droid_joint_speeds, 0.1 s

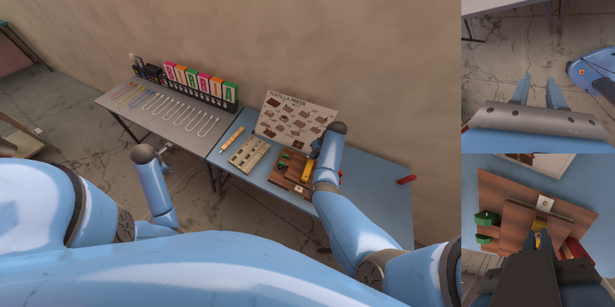R joints 17 35 65 0 -100 -25, 613 -376 137, 0 -1 -100, 15 -99 0, 14. L joints 29 -4 130 0 -112 114, 382 382 198, 21 11 -97, -58 -79 -22, 34. Torso joints 808. Base. Camera 99 11 870, 53 8 -84, 16 -99 0

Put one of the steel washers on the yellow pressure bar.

[0.01, -0.05, 0.06, 0.02, 0.02, -0.01, 1.00, -0.01, 0.00, 0.00, 0.00, 0.00, 0.01, 0.64, 0.000, 0.000, 0.000, 0.00]
